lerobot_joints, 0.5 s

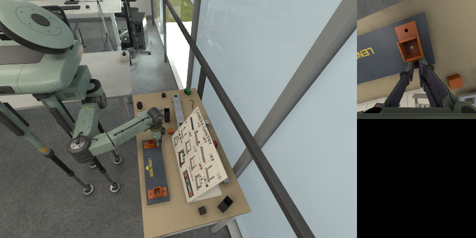R joints 92 95 -85 122 97 -91 44, 576 -207 41, 0 0 -100, 24 97 0, 12. Torso joints 621. Base. Camera 587 -794 939, 12 64 -76, 99 -14 4
{"j1.pos": 92.1, "j2.pos": 95.3, "j3.pos": -85.2, "j4.pos": 122.4, "j5.pos": 96.9, "j6.pos": -91.0, "j7.pos": 44.3, "grip.pos": 10, "t1.pos": 620.8, "forward.pos": 0.0, "left.pos": 0.0, "turn_left.pos": 0.0}

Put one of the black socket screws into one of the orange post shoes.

{"j1.pos": 92.6, "j2.pos": 96.9, "j3.pos": -86.0, "j4.pos": 122.4, "j5.pos": 97.7, "j6.pos": -89.7, "j7.pos": 73.5, "grip.pos": 0, "t1.pos": 620.6, "forward.pos": 0.0, "left.pos": 0.0, "turn_left.pos": 0.0}
